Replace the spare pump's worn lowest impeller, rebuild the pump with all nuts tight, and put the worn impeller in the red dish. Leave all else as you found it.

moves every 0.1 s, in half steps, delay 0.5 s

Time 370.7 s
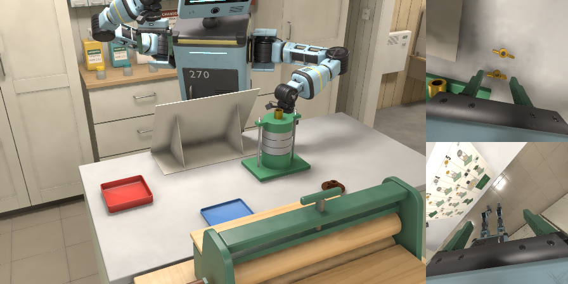C527 R443599645500600500402499518110e386580681 L572691626501600500588499548058e631616671

L500500500500502500460
L500500500500502500460
L500500500500500500460
L500498500500500500490
L500500500500500500490
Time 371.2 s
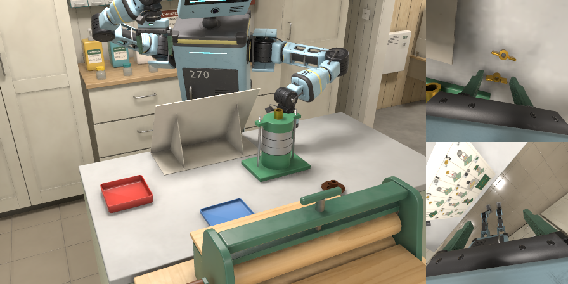C527 R443599645500600500402499518110e386580681 L572694626501600500588499548058e631617671

L500500500500500500490
hold
hold
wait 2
L500476500
L500448500e506482508
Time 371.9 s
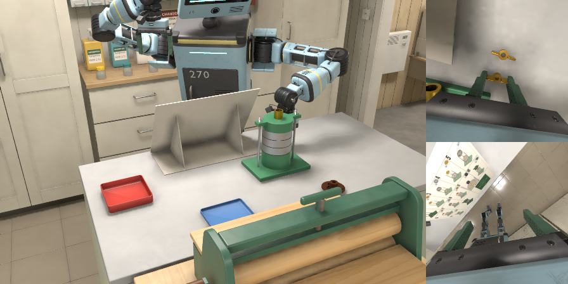C527 R443599645500600500402499518110e386580681 L572694626501600500588499547043e631617671

L501420498500502500500e507472511
L501400496
L500392492500502500500
L502392488
L503394482502504501500
L503394476e488464486
L504398466500502500500
